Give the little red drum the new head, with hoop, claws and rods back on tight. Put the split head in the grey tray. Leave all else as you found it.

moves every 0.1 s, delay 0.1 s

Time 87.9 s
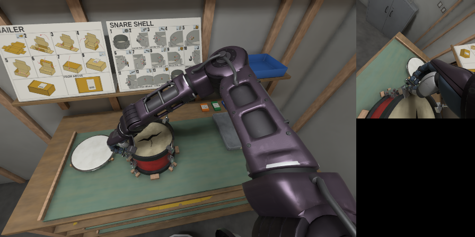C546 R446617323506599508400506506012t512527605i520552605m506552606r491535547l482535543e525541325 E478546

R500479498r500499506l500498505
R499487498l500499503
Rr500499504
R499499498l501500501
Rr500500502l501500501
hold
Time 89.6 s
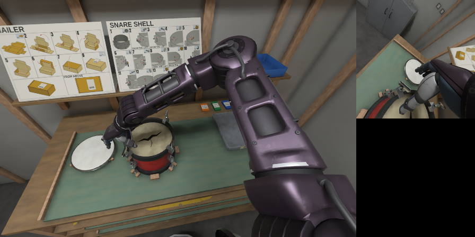C546 R446610323506599508400506506081t512490603i518586605m503589605r489588602l477584588e526536324 E478546

R499483499e499482499
R499476498e500478499
R499475498e501477500
R499475498l500499501e500477500
R499476499e500478500
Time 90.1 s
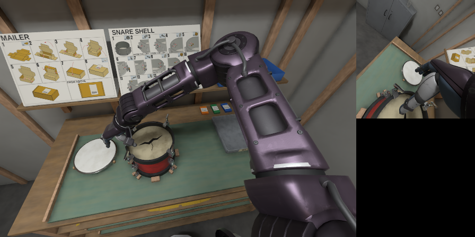C546 R446609323506599508400506506081t512490603i518586605m503589605r489590602l477588585e526535324 E478546

R499478499l499500500e500479500
R499480499l500501500e500480500
R499486498e498483501
R500493498
hold
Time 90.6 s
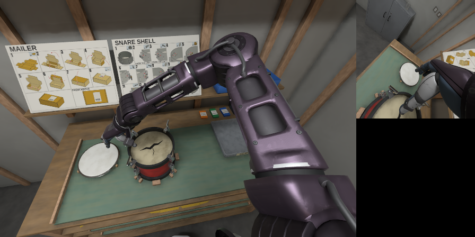C546 R446610323506599508400506506081t512490603i518586605m503589605r489590602l476588586e526535324 E478546

hold
hold
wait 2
R498500497
R497503494500499500500
R495508489500498501500e498513503
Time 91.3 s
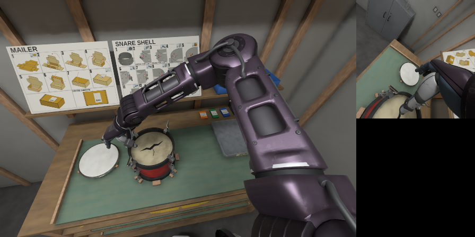C546 R446610323506599508400506506081t512490603i518586605m503589605r489590602l476588586e526535324 E478546

R492512485499496502500e500522505
R491515481499495503500e500529505
R489516478500495504500e499533504
R487517475500496505500e499538503
R485517472499496507500
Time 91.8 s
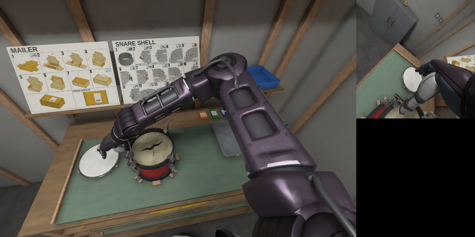C546 R442616315502600507400502499081t512490603i518586605m503589605r489590602l476588586e525546326 E478546

R483516471499497509500e499550498
R483513473500499511500e504557495
R484510476500503513500e507561490
R485506480500506515500e508560485
R486504485499509516500e510561479
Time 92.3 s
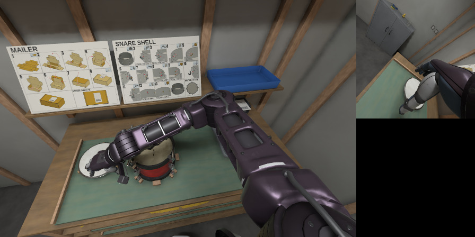C546 R434624303485599507401485497081t512490603i518586605m503589605r489590602l476588586e525571324 E478546

R490502493499513516500e512560474
R495501500500517516500e514558469
R501501507500521514500e516555464
R509502514500524513500e518551459
R517504520500527511500e520546456
